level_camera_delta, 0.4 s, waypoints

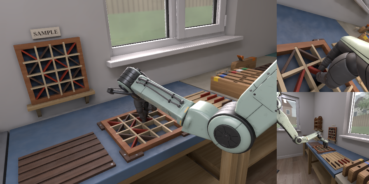R -6 422 769, 2 100 8, 43 -8 90, 0, tips 20 44 148, 23 65 150, 8 54 76, -14 52 67. Base. Camera 449, -3 37 93, 100 9 0

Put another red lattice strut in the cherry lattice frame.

R500508499500500500501t501510497i501490496m500500500r500500500 B500500501
